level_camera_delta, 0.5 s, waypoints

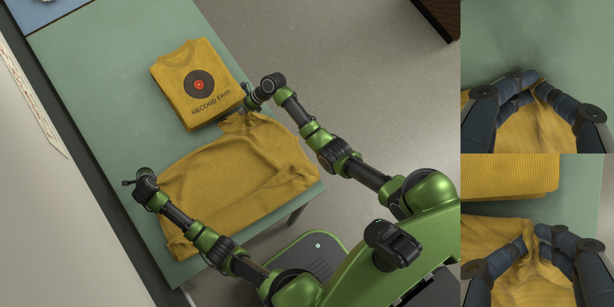R 53 1869 767, -11 98 16, 81 0 59, 2, tips 0 -14 146, 12 5 147, -12 4 147. L -349 1882 445, -14 99 -1, -12 0 99, 0, tips 0 5 146, 12 -7 148, -12 -8 146. Base. Camera 2715, -1 96 29, 100 1 0

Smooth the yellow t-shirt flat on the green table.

R521464467504500502498t500526487i500481490m500481490 L510481479499503509500t500477486i500521489m500516492 B500500500
